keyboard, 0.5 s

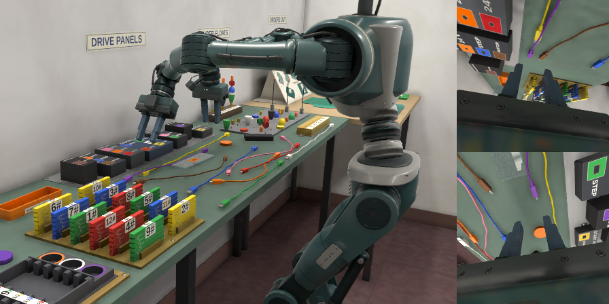R -41 369 1676, 7 99 12, -87 0 49, 34. L -216 373 1420, -24 81 -53, 91 0 -42, 34. Base. Camera 1282, 1 28 96, 100 -4 0

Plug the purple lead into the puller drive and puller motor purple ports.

R> a23 f32 s27 i1 q6 l1 L> a27 f52 s44 k7 e1 j3
